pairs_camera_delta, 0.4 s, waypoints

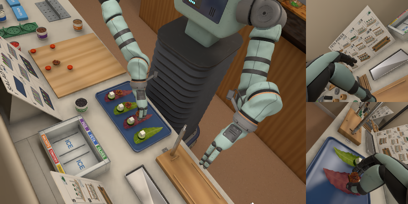R -53 45 1076, -18 62 76, 21 78 -59, 26, tips 13 21 104, 18 58 105, 3 60 105. L 170 143 741, -17 62 76, 68 -49 55, 81, tips 13 10 103, 18 -89 104, 3 -90 105. Base. Camera 908, 17 -63 -76

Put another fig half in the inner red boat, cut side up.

R: position x=-5 y=+15 z=+19 rotation rx=-0.1 ry=+0.0 rz=+0.0 grip=-15 thumb thumb_x=+0 thumb_y=+5 thumb_z=-1 index index_x=+0 index_y=-3 index_z=+0 middle middle_x=+0 middle_y=-3 middle_z=+0 | L: position x=+0 y=+0 z=+0 rotation rx=+0.0 ry=+0.0 rz=+0.0 | base forward=+0 left=+0 turn_left=+0.0
